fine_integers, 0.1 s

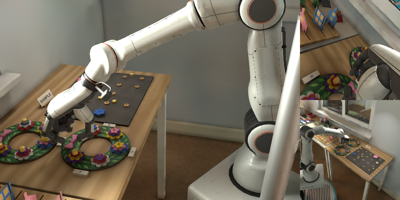R 475 389 47, 0 0 -100, 54 84 0, 17, tips 24 39 154, 25 93 156, 9 61 101, -14 58 88, -31 56 80. Base. Camera -297 754 683, 64 -57 -52, -67 -74 -2
47451,38905,4671,8917,30112,-5,1681,2388,3870,15447,2488,9290,15645,895,6071,10109,-1443,5784,8810,-3068,5632,8010,0,0,0

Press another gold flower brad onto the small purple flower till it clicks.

51838,37352,5072,9527,29912,-23,1650,2394,3967,15469,2484,9308,15641,895,6190,10470,-1453,5844,9092,-3076,5652,8334,1,21,2
